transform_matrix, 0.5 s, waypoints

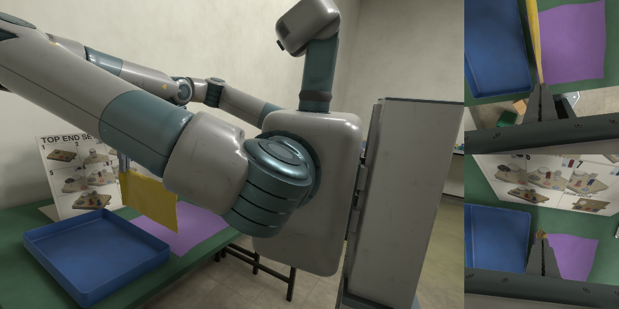R 632 -32 183, 0 -1 -100, -18 -98 1, 2. L 405 10 184, 0 0 -100, -18 -98 0, 2. Base. Camera -28 574 448, 41 -89 -23, -90 -43 8
right matrix: 0.983 -0.183 0.002 0.632 -0.183 -0.983 -0.007 -0.032 0.003 0.007 -1.000 0.183; gripper: 0.002
left matrix: 0.983 -0.184 -0.001 0.405 -0.184 -0.983 -0.002 0.010 -0.001 0.002 -1.000 0.184; gripper: 0.002
base: 0.000 0.000 0.000

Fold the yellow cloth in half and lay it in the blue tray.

right matrix: 0.983 -0.183 0.003 0.631 -0.183 -0.983 0.002 -0.035 0.002 -0.003 -1.000 0.184; gripper: 0.000
left matrix: 0.983 -0.183 -0.001 0.404 -0.183 -0.983 0.003 0.007 -0.001 -0.003 -1.000 0.184; gripper: 0.000
base: 0.006 0.022 0.012
